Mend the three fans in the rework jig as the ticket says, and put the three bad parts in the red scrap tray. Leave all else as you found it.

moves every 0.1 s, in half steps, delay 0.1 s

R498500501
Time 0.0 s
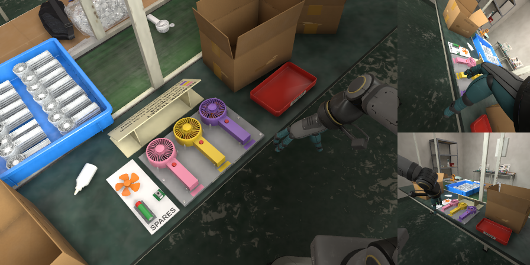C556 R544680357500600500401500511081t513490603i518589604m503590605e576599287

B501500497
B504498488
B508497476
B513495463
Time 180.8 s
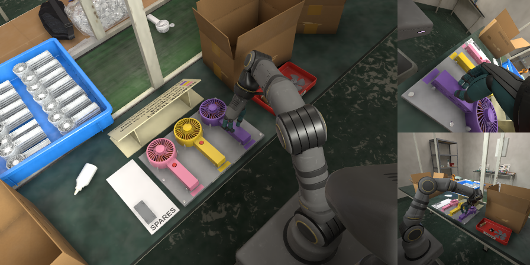C556 R508718402500600500424500435014t512526604i517553605m503552605e539647349

R501512502
R501514502
R499518503
R499520503
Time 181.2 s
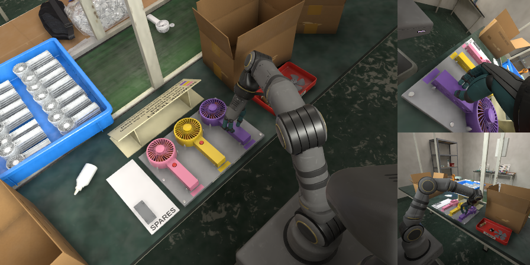C556 R508718402500600500424500435014t512526604i517553605m503552605e539647349

Rt501500501i501500501
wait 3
Ri500501500
R500516500
R500502500
R500486500i500501500
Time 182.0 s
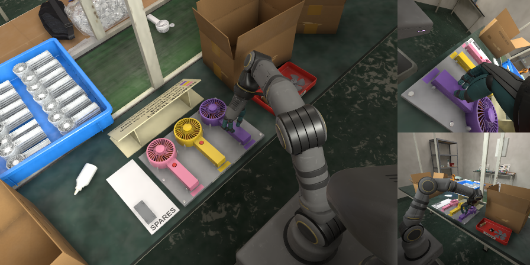C556 R508718402500600500424500435014t513526605i518552605m503553605e539647349

R500472500
R500462500
R500470500
Rt500500499
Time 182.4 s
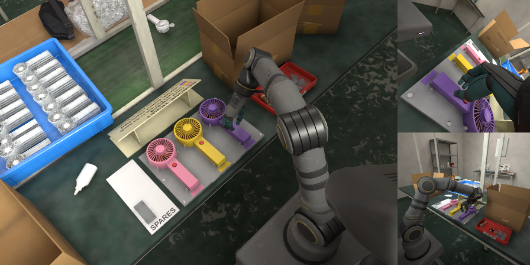C556 R508715402500600500424500435014t513526605i518553605m503553605e540647348

Ri500499500
R501500502
hold
R501496502t499496500i500503500m500504500
R502476499t499491500i500509500m500509500
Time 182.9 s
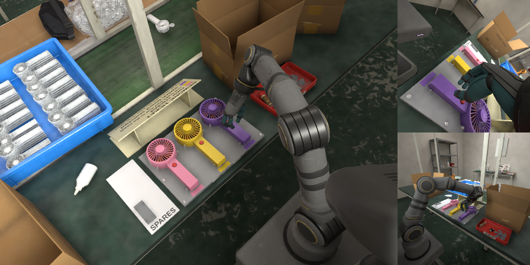C556 R508713402500600500424500435014t513526604i518552605m503553605e540646348

R507452496t500486500i500514500m500514500
R529430480t500483500i500517500m500517500
R553420462t500482500i500518500m500518500
R575420447t500484500i500515500m500515500
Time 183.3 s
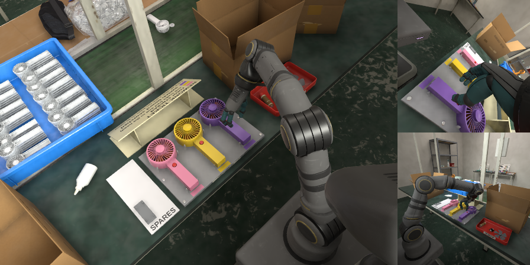C556 R509706401500600500424500435039t513514604i518565606m503566605e542645345

R584428440
R574444447
R556460459
R531478480
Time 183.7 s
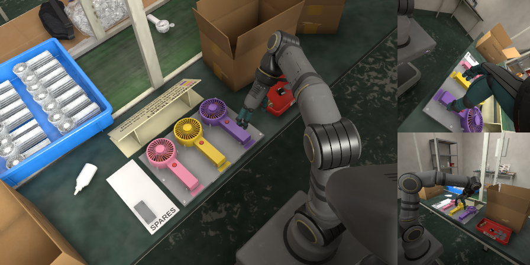C556 R523693391499600501424500435069t513498604i518580606m503580605e551640334

R514490491
hold
hold
hold
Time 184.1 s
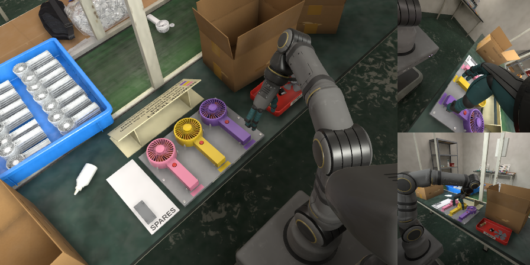C556 R527690389500600500424500435070t513498604i518580606m503581605e553639331

hold
hold
hold
hold
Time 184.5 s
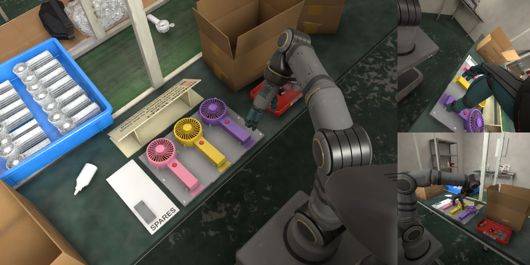C556 R527690389500600500424500435070t513498604i518580606m503581605e553639331

hold
hold
hold
hold
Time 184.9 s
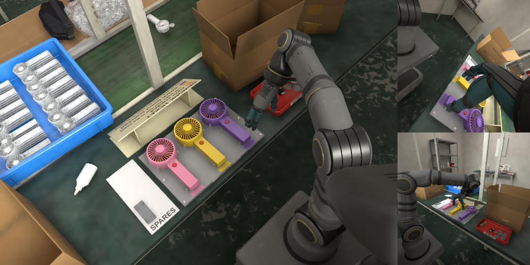C556 R527690389500600500424500435070t513498604i518580606m503581605e553639331

done
